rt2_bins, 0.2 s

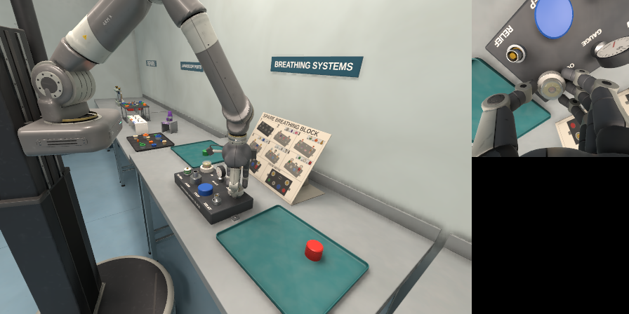R 555 -134 81, 3 5 -100, 38 92 5, 50, tips 0 -35 175, 30 28 177, 0 38 178, -30 28 177. Base. Camera 355 -786 487, 26 88 -39, 96 -27 4

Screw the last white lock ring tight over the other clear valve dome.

0 128 128 127 128 128 41 195 128 128 128 128 128 128 128 128 128 128 128 128 128 128 128
